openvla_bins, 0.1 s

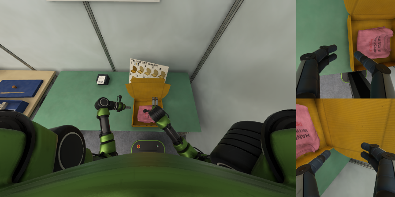R 51 37 793, 1 -50 87, 1 -87 -50, 70, tips 0 -44 145, 12 43 147, -12 43 147. L -198 74 847, 14 13 98, 98 12 -15, 39, tips 0 29 145, 12 -28 147, -12 -27 147. Base. Head 0 62. Camera 993, 0 -47 -88

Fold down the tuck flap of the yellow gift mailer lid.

126 120 122 133 128 128 146 128 128 128 128 128 128 128 128 128 128 128 128 128 128 128 79 128 128 128 128 128 128 128 128 128 128 128 128 128 128
